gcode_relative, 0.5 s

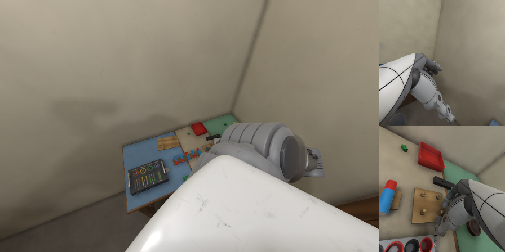R 207 -594 13, 0 0 -100, 46 -89 0, 13, tips 16 30 122, 18 72 123, 7 47 80, -11 43 71. L 279 418 757, 50 -55 -67, -80 -59 -11, 104, tips 9 10 133, 25 -112 135, 7 -113 135, -11 -113 131. Base. Head -58 47. Camera 93 -66 822, 36 -57 -74, -84 -54 0

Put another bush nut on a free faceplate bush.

T1 G91 G1 X-0.1 Y0.1 Z-0.4 A0.0 B0.0 C0.0 S2.6
T1 M100 (thumb) 1.6 8.0 0.1
T1 M100 (index) 1.1 -7.1 0.2
